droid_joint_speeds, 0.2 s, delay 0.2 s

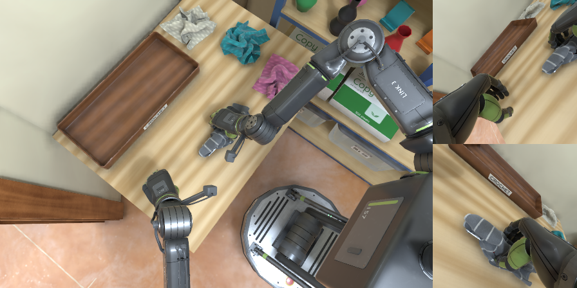R joints 99 23 -122 103 -130 62 -78, 516 -69 15, -1 0 -100, 100 -5 -1, 45, tips 16 16 124, 21 77 125, 4 76 125, -12 75 122, -28 72 109. L joints 60 46 -57 106 55 -74 30, 530 175 91, -1 0 -100, -93 37 1, 26, tips 15 -26 125, 21 -67 125, 4 -68 125, -12 -68 122, -28 -69 110. Torso joints 381. Base. Camera 375 176 933, 14 -21 -97, -81 -59 1

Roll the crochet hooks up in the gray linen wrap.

[0.00, 0.00, 0.00, 0.00, 0.00, 0.00, 0.00, 0.69, 0.000, 0.000, 0.000, 0.000, 0.000, 0.000, 0.000, 0.000, 0.000, -0.004, -0.008, 0.001, 0.000, 0.000, 0.000, 0.00, 0.00, 0.00, 0.00, 0.00, 0.00, 0.00, 0.73, 0.000, 0.000, 0.000, 0.000, 0.000, 0.000, 0.000, 0.000, 0.000, 0.000, 0.000, 0.000, 0.000, 0.000, 0.000, 0.000, 0.000, 0.000, 0.00]
